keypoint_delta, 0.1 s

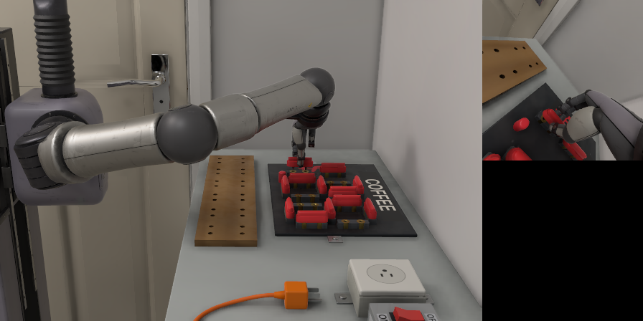R 123 395 1148, 0 100 3, 1 -3 100, 9, tips 13 27 104, 19 48 105, 6 48 106, -9 36 46. Base. Camera 426, 0 33 94, 100 0 0

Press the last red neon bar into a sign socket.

R499500501502500509501501491t501519493i498489496m499490495r500500500 B500500500
